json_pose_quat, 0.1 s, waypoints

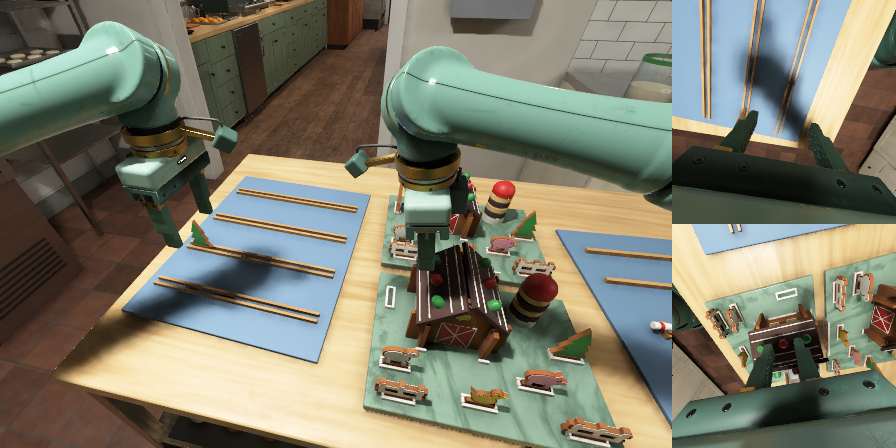R 502 -45 162, 1 -18 -98, 100 0 1, 29. L 487 304 171, -1 0 -100, -100 3 1, 70. Base. Head 11 40. Camera 180 17 468, 75 15 -64, 20 -98 0
{"right": {"position": [0.502, -0.045, 0.162], "rotation": [0.066, 0.706, 0.702, -0.059], "gripper": 0.029}, "left": {"position": [0.487, 0.304, 0.171], "rotation": [0.002, 0.695, -0.719, -0.005], "gripper": 0.070}, "base": [0.000, 0.000, 0.000], "head": [0.199, 0.700]}

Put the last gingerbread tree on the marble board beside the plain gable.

{"right": {"position": [0.503, -0.048, 0.180], "rotation": [0.001, 0.709, 0.705, 0.004]}, "left": {"position": [0.539, 0.370, 0.147], "rotation": [-0.006, 0.709, -0.705, -0.003]}, "base": [0.000, 0.000, 0.002], "head": [0.185, 0.703]}
